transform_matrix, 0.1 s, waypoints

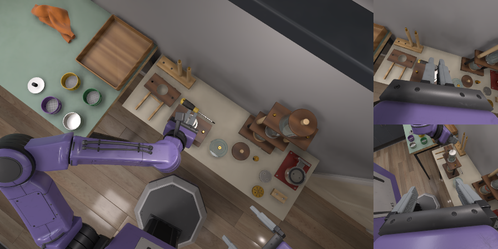R 328 -124 1214, 23 70 -67, 94 -33 -2, 94. L 552 134 1076, 75 -1 -66, -2 -100 0, 12. Base. Camera 428 89 1794, 13 6 -99, 45 -89 0
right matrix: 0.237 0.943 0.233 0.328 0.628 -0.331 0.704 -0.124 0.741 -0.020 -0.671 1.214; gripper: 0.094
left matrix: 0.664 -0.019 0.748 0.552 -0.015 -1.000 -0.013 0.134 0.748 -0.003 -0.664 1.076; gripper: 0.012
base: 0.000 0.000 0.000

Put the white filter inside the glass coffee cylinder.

right matrix: 0.236 0.943 0.233 0.328 0.628 -0.331 0.704 -0.124 0.741 -0.019 -0.671 1.214
left matrix: 0.669 -0.026 0.743 0.553 -0.016 -1.000 -0.021 0.133 0.743 0.002 -0.669 1.059; gripper: 0.000
